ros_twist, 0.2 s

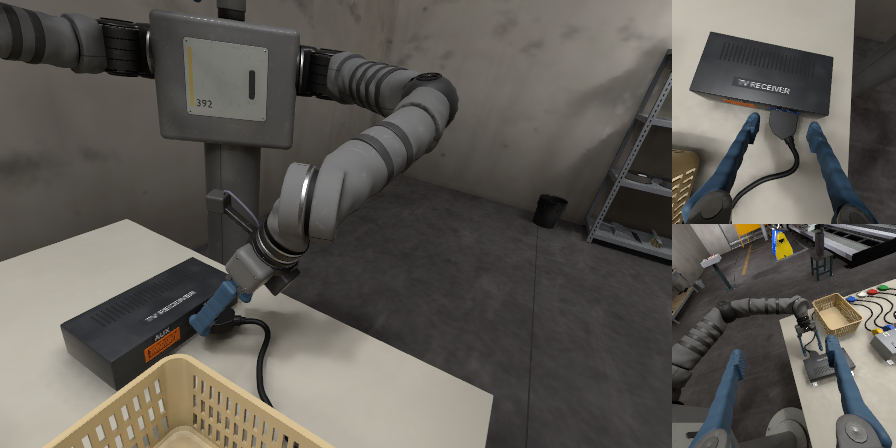R 350 -65 475, 54 67 -51, 73 -68 -13, 124. L 556 56 61, -30 -44 -85, -82 57 0, 75. Camera 991 124 431, -88 17 -44, 13 98 13

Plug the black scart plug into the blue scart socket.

right_twist: {linear: {x: 0.000, y: 0.000, z: 0.000}, angular: {x: 0.00, y: 0.00, z: 0.00}}
right_gripper: {position: 0.124}
left_twist: {linear: {x: -0.050, y: 0.073, z: 0.165}, angular: {x: 0.00, y: 0.00, z: 0.00}}
left_gripper: {position: 0.075}
